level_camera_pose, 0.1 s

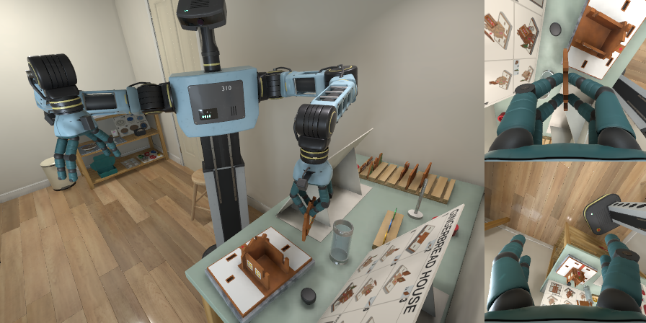R -409 243 534, 0 100 0, 33 0 94, 112, tips 19 -66 131, 19 66 131, -19 66 131, -19 -66 131. L 141 376 468, 1 100 1, -86 0 51, 2, tips 19 10 131, 19 -9 131, -19 -8 131, -19 10 131. Base. Camera 606, -4 45 89, 100 8 0
R398561383500600500533500594112t500500500i500500500m500500500r500500500 L535594367501600501414500551002t500500500i500500500m500500500r500500500 B500500500

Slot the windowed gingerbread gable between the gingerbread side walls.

L520599360501600500434500575000t500493497i500512495m500513494r500488495
